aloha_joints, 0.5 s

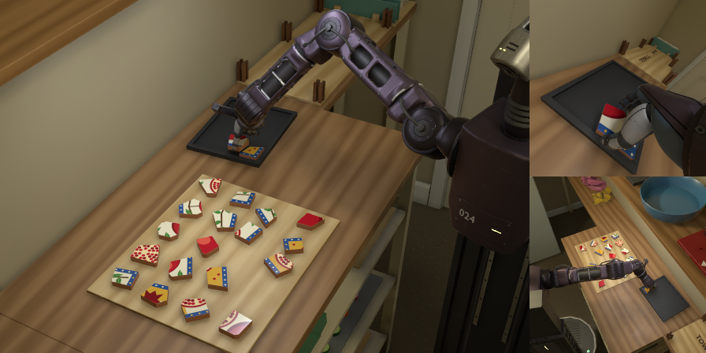R joints 36 115 -90 91 69 -56 153, 90 -694 49, 15 -26 -95, -87 -50 -1, 32, tips 12 9 105, 13 70 106, 5 38 53, -8 34 48, -18 34 44. Torso joints 653. Base. Camera 1179 465 1138, -57 -56 -60, -70 71 1
[0.631, 2.010, -1.567, 1.583, 1.200, -0.986, 2.671, 0.40, 0.012, 0.009, 0.105, 0.013, 0.070, 0.106, 0.005, 0.038, 0.053, -0.008, 0.034, 0.048, -0.018, 0.034, 0.044, 0.653, 0.000, 0.000, 0.000]

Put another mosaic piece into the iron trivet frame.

[0.630, 1.984, -1.575, 1.514, 1.243, -0.997, 2.658, 0.21, 0.013, 0.022, 0.103, 0.014, 0.057, 0.105, 0.005, 0.038, 0.053, -0.009, 0.034, 0.048, -0.018, 0.034, 0.043, 0.653, 0.000, 0.000, 0.000]
